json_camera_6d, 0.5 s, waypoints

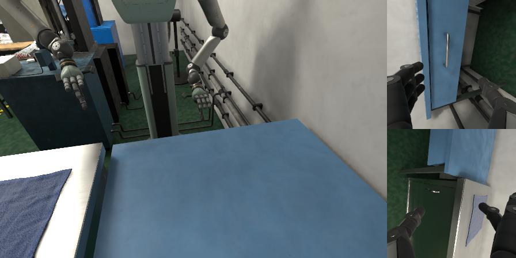R -450 -114 796, 40 91 -12, 31 -26 -92, 99, tips 0 -59 145, 23 101 131, 0 58 147, -23 99 132. L 52 -86 1039, 19 87 -45, -6 47 88, 99, tips 0 59 145, 23 -58 146, 0 -58 147, -23 -58 147. Base. Camera 1378, -2 -78 -62
{"right": {"position": [-0.450, -0.114, 0.796], "rotation": [0.863, -0.330, 0.382, 0.306, -0.260, -0.916], "gripper": 0.099, "thumb": [0.000, -0.059, 0.145], "index": [0.023, 0.101, 0.131], "middle": [0.000, 0.058, 0.147], "ring": [-0.023, 0.099, 0.132]}, "left": {"position": [0.052, -0.086, 1.039], "rotation": [-0.979, 0.145, -0.143, -0.059, 0.468, 0.882], "gripper": 0.099, "thumb": [0.000, 0.059, 0.145], "index": [0.023, -0.058, 0.146], "middle": [0.000, -0.058, 0.147], "ring": [-0.023, -0.058, 0.147]}, "base": [0.000, 0.000, 0.000]}

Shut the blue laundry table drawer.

{"done": true}
